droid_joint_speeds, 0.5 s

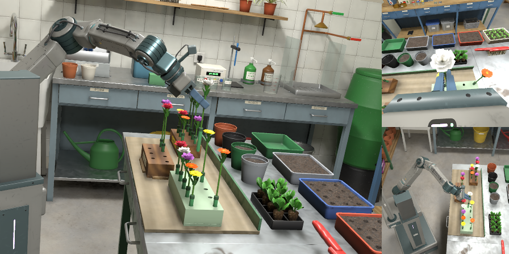R joints 81 44 -88 92 90 60 114, -368 -496 323, -39 -68 -62, -87 50 0, 5. Torso joints 508. Base. Camera -1358 470 637, 70 -66 -27, -65 -75 13

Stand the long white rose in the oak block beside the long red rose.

[-0.70, 0.06, -0.34, 0.28, -0.10, -0.15, 0.26, 0.94, 0.001, 0.000, 0.000, 0.000]
